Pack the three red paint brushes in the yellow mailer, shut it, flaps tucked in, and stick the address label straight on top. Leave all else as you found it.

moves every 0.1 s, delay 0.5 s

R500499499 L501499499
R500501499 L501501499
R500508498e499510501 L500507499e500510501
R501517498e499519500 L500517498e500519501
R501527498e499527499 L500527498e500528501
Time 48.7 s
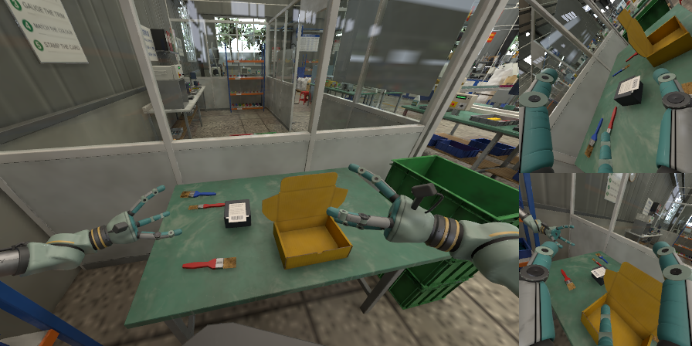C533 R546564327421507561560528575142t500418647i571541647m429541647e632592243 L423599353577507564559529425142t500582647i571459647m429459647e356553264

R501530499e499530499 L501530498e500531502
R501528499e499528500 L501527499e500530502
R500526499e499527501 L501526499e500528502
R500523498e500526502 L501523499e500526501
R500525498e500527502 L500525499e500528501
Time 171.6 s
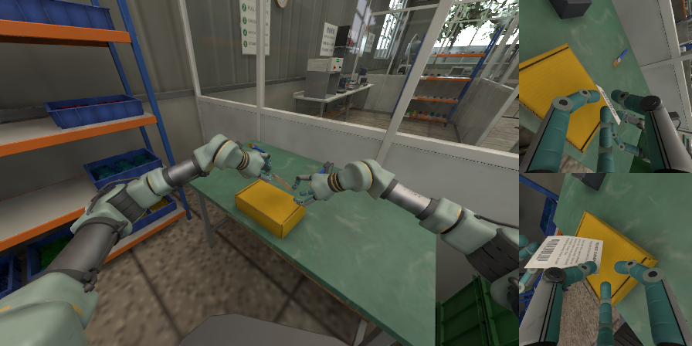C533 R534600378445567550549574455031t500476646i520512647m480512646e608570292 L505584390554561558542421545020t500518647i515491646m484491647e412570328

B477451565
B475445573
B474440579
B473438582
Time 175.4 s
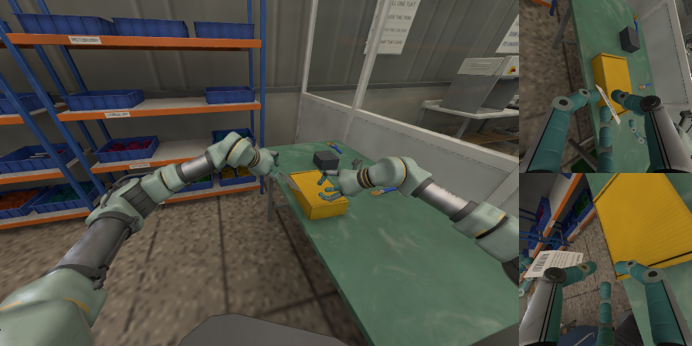C533 R559598381451567556544574450031t500476646i520512647m480512646e617568285 L512583392552561560547421540020t500518647i515491646m484491647e422567331

L539503514508503508500m500499500e548486500
R501498500500501500500 L539503514508503508500e548486497
L538504514508503508500e550487495
L538503514508504508500e551489492
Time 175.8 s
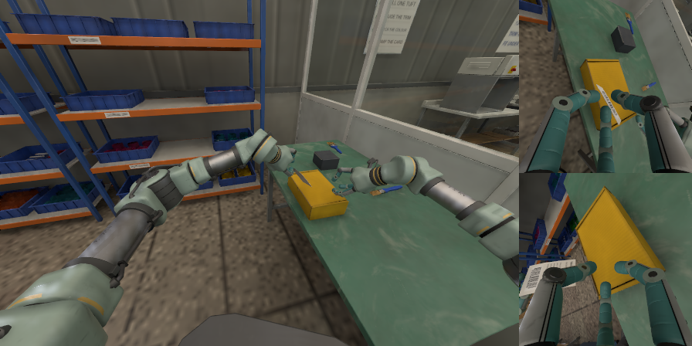C533 R577600390460567563535574443031t500476646i520512647m480512646e616568284 L528581399548560564559424527020t500518647i515491646m485492646e437563334

L538504513508504507500e555495490
L536503513508504507500
L533503511507503506500
L525502508505502505500
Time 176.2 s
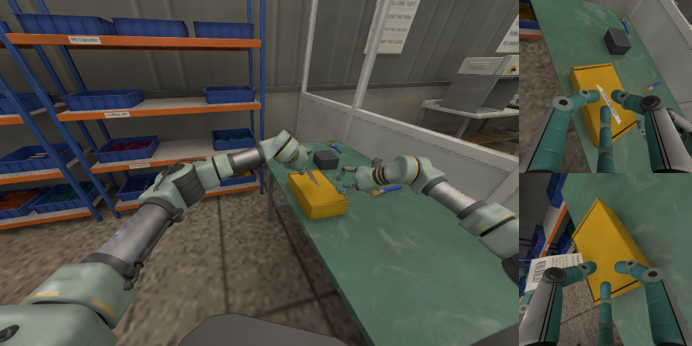C533 R580601392462567564534574442031t500476646i520512647m480512646e616568285 L540582403545559567566428519020t500518647i515491646m485491646e452559334

L517501505504501504500
L508500501m500500501
hold
hold
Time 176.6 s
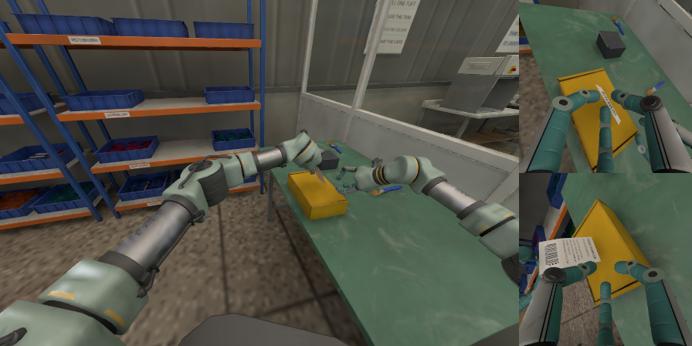C533 R580601392463567564533574442031t500476646i520512647m480512646e616568285 L554584409543557570574433509020t500518647i515491646m485491646e468556332

hold
hold
Lm500500499
hold
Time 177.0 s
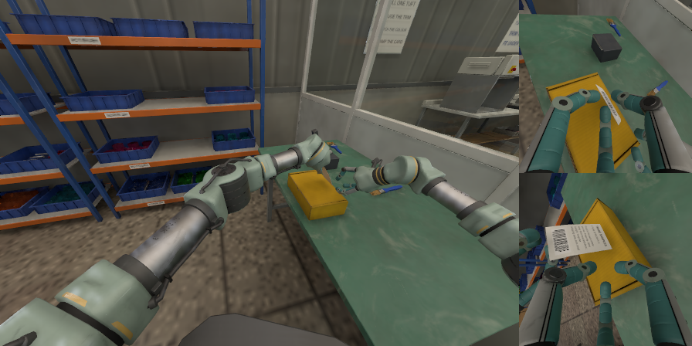C533 R580601392463567564533574442031t500476646i520512647m480512646e616568285 L562585412541555572578437504020t500518647i515491646m484491647e480556328

hold
R497498499 L497498498
hold
hold
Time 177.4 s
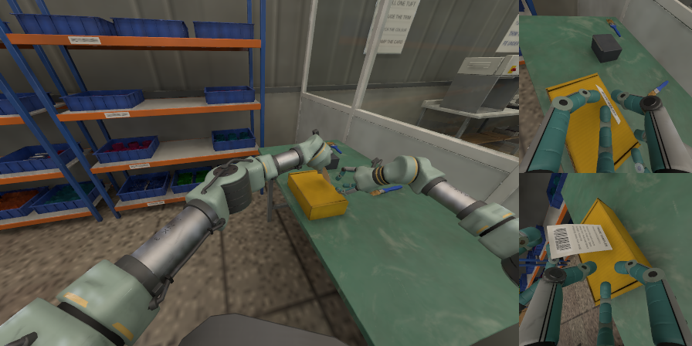C533 R580601392463567564534574442031t500476646i520512647m480512646e616568285 L562585412541555573578437504020t500518647i515491646m484491647e480556327

hold
hold
L498500498m500501500
L498503498
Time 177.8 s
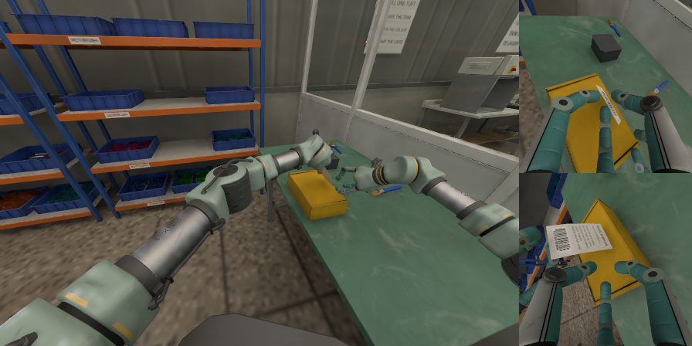C533 R580601392462567564533574442031t500476646i520512647m480512646e616568285 L562585412541555573578437504020t500518647i515491646m485491646e480556327

L498508498e505504498
L498512498e505505498
L494514497501499500500e497507500
L489514497e492509503
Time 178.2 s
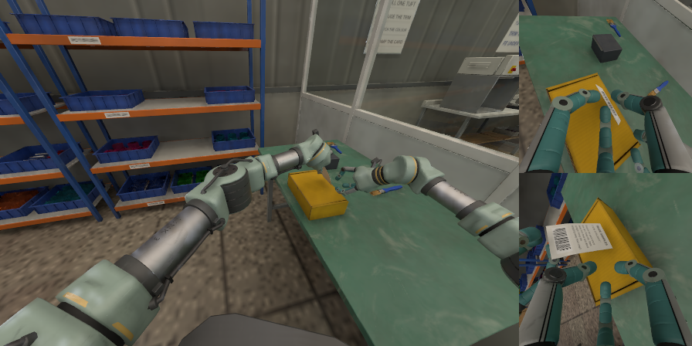C533 R580601392463567564533574442031t500476646i520512647m480512646e616568285 L562585412541555573578437504020t500518647i515491646m484491646e480556327

L485514495m500499501e486509506
L483513495
L483513494
L484514495
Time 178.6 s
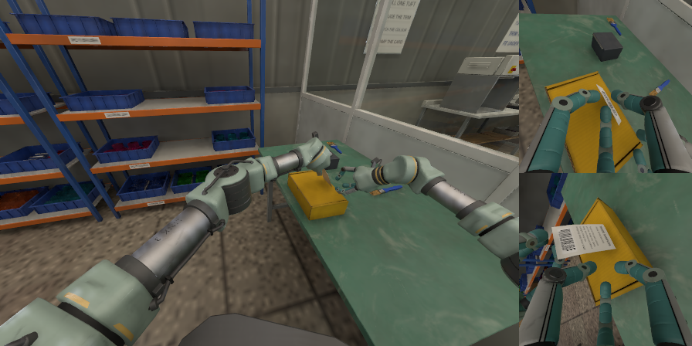C533 R580600392463567564533574442031t500476646i520512647m480512646e616568285 L562588412541555573578437504020t500518647i515491646m484492646e480556327

L486515495
L487516496m501500499
L488518496
L490518497
